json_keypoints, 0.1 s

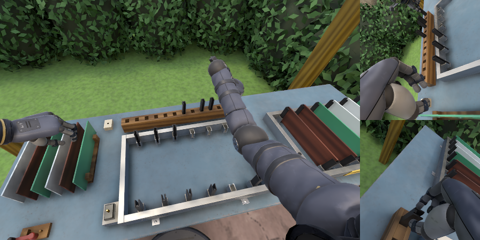R 692 -343 131, 9 -5 -99, 6 -100 5, 11, tips 15 29 125, 16 65 126, 6 44 74, -10 41 66, -21 39 60. L 446 307 243, 29 0 -96, -44 89 -14, 18, tips 15 -31 124, 24 -63 125, 6 -63 126, -10 -40 66, -21 -39 60. Base. Camera 127 -11 660, 64 -9 -76, -13 -99 0
{"right": {"points": [681.7, -337.5, 250.8, 691.5, -327.7, 130.6, 693.3, -358.7, 132.2], "thumb": [15.4, 28.5, 124.7], "index": [15.6, 65.3, 125.6], "middle": [6.1, 43.7, 74.0], "ring": [-9.7, 40.6, 66.5], "little": [-21.0, 39.4, 59.6]}, "left": {"points": [410.6, 307.1, 357.4, 437.5, 323.5, 240.1, 453.9, 290.2, 245.2], "thumb": [15.1, -30.7, 123.9], "index": [23.6, -63.3, 125.2], "middle": [6.3, -63.3, 125.7], "ring": [-10.0, -39.8, 65.8], "little": [-21.3, -39.1, 60.1]}, "base": [0.0, 0.0, 0.000]}

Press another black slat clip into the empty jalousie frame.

{"right": {"points": [681.7, -337.4, 245.0, 691.6, -328.0, 124.9, 693.5, -358.3, 126.5], "thumb": [15.6, 28.9, 124.2], "index": [15.8, 65.5, 125.3], "middle": [6.0, 43.5, 74.0], "ring": [-9.8, 40.5, 65.9], "little": [-20.7, 39.4, 59.8]}, "left": {"points": [410.7, 307.4, 357.3, 437.6, 323.8, 239.9, 454.0, 290.3, 245.1], "thumb": [15.3, -30.6, 123.9], "index": [23.6, -63.4, 125.2], "middle": [6.2, -63.2, 125.7], "ring": [-10.0, -39.7, 65.8], "little": [-21.3, -38.7, 59.8]}}
